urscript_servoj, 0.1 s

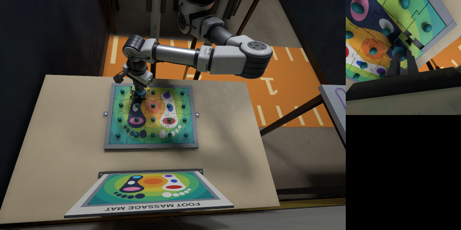R joints -27 107 87 136 76 79 -72, 481 -224 68, 0 0 -100, -59 -81 0, 17. Torso joints 561. Base. Camera 919 -172 711, -43 13 -89, 4 99 12
servoj([-0.4680, 1.8760, 1.5253, 2.3798, 1.3244, 1.3843, -1.2629])
rq_move(216)
set_torso([0.561])
set_base([0.000, 0.000, 0.0000])

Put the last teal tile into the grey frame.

servoj([-0.4275, 1.8620, 1.5713, 2.3842, 1.3675, 1.3559, -1.3033])
rq_move(255)
set_base([0.000, 0.000, 0.0001])
